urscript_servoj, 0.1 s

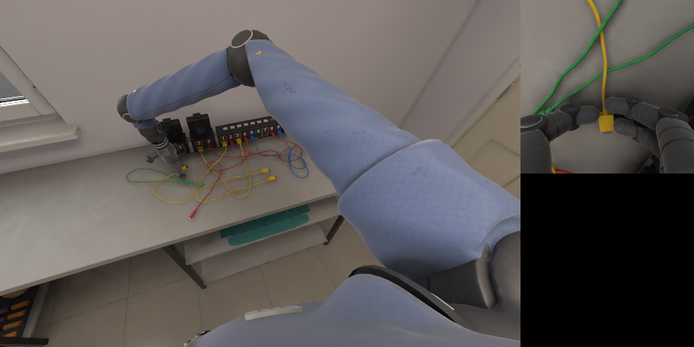R joints 94 -3 -117 70 -71 7 148, 849 126 4, 7 -13 -99, 96 26 3, 12, tips 0 -22 158, 15 6 159, -15 19 160. Torso joints 757. Base. Head -19 49. Camera 132 -27 710, 62 -21 -76, -32 -95 0
servoj([1.6433, -0.0444, -2.0506, 1.2204, -1.2387, 0.1232, 2.5881])
rq_move(235)
set_thumb([0.000, -0.022, 0.158])
set_index([0.015, 0.006, 0.159])
set_middle([-0.015, 0.019, 0.160])
set_torso([0.757])
set_base([0.000, 0.000, 0.0000])
set_head([-0.3250, 0.8511])

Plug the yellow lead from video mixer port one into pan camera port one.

servoj([1.6424, -0.0459, -2.0525, 1.2202, -1.2397, 0.1226, 2.5874])
rq_move(255)
set_thumb([0.000, -0.012, 0.155])
set_index([0.015, 0.001, 0.157])
set_middle([-0.015, 0.012, 0.157])
